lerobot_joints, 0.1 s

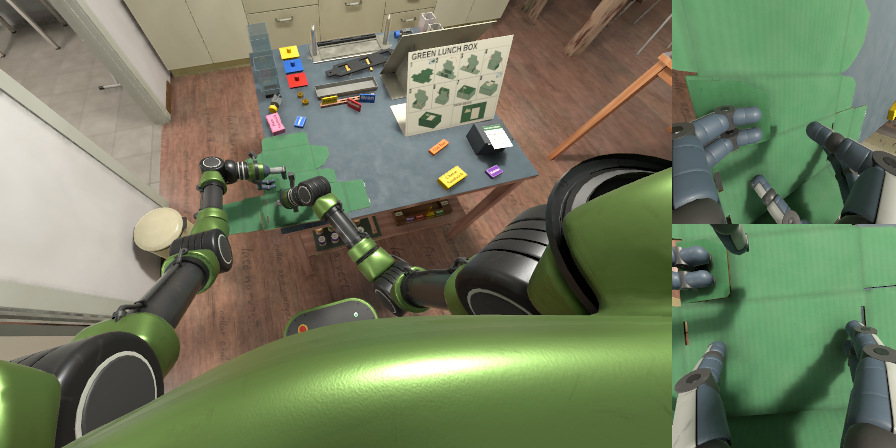R joints -24 6 92 27 -61 101, 567 9 19, 45 -6 -89, -5 -100 4, 126, tips 0 -75 145, 12 74 147, -12 74 146. L joints 2 34 42 75 -89 67, 657 52 30, 10 -58 -81, -13 -81 57, 43, tips 0 31 129, 12 -30 130, -12 -29 130. Torso joints 578. Base. Camera 90 -15 821, 39 -10 -91, -26 -97 0
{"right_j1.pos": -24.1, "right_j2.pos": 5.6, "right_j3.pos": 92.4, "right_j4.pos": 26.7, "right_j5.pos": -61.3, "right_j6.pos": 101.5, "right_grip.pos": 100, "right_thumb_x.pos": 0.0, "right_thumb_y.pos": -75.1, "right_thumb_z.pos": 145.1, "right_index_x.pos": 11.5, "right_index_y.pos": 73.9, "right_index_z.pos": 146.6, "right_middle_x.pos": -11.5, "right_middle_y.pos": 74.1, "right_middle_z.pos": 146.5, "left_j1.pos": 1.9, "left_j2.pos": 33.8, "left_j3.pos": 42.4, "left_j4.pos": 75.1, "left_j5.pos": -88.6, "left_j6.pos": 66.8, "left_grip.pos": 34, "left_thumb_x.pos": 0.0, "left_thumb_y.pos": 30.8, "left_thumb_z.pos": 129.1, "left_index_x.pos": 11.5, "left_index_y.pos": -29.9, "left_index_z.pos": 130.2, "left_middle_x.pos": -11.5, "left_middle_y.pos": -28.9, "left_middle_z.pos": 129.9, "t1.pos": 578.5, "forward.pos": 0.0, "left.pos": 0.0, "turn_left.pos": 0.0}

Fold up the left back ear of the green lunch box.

{"right_j1.pos": -23.9, "right_j2.pos": 5.3, "right_j3.pos": 91.9, "right_j4.pos": 27.6, "right_j5.pos": -60.9, "right_j6.pos": 100.9, "right_grip.pos": 93, "right_thumb_x.pos": 0.0, "right_thumb_y.pos": -72.8, "right_thumb_z.pos": 145.9, "right_index_x.pos": 11.5, "right_index_y.pos": 72.9, "right_index_z.pos": 146.9, "right_middle_x.pos": -11.5, "right_middle_y.pos": 64.5, "right_middle_z.pos": 149.3, "left_j1.pos": 3.0, "left_j2.pos": 32.9, "left_j3.pos": 46.1, "left_j4.pos": 75.0, "left_j5.pos": -90.4, "left_j6.pos": 69.3, "left_grip.pos": 34, "left_thumb_x.pos": 0.0, "left_thumb_y.pos": 31.0, "left_thumb_z.pos": 128.9, "left_index_x.pos": 11.5, "left_index_y.pos": -29.5, "left_index_z.pos": 130.7, "left_middle_x.pos": -11.5, "left_middle_y.pos": -28.5, "left_middle_z.pos": 130.2, "t1.pos": 577.9, "forward.pos": 0.0, "left.pos": 0.0, "turn_left.pos": 0.0}
